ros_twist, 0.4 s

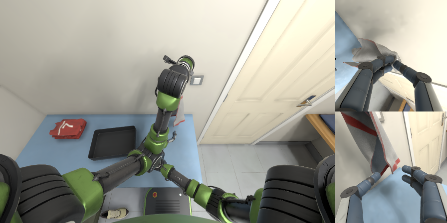R 496 -17 1059, 83 -54 -17, -56 -79 -25, 47, tips 0 -32 146, 12 32 147, -12 31 147. L 600 -68 1461, 74 -6 -67, 54 -55 64, 0, tips 0 12 144, 12 -3 146, -12 -3 146. Base. Head 0 54. Camera 107 -1 1820, 59 0 -81, 0 -100 0

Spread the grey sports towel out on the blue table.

right_twist: {linear: {x: 0.096, y: -0.061, z: -0.030}, angular: {x: 0.00, y: 0.00, z: 0.00}}
right_gripper: {position: 0.050}
right_thumb: {thumb_x: 0.000, thumb_y: 0.000, thumb_z: 0.000}
right_index: {index_x: 0.000, index_y: 0.000, index_z: 0.000}
right_middle: {middle_x: 0.000, middle_y: 0.000, middle_z: 0.000}
left_twist: {linear: {x: 0.000, y: 0.000, z: 0.000}, angular: {x: 0.00, y: 0.00, z: 0.00}}
left_gripper: {position: 0.000}
left_thumb: {thumb_x: 0.000, thumb_y: 0.000, thumb_z: 0.000}
left_index: {index_x: 0.000, index_y: 0.000, index_z: 0.000}
left_middle: {middle_x: 0.000, middle_y: 0.000, middle_z: 0.000}
cmd_vel: {linear: {x: 0.000, y: 0.000}, angular: {z: 0.000}}
head: {pan: 0.00, tilt: 0.00}
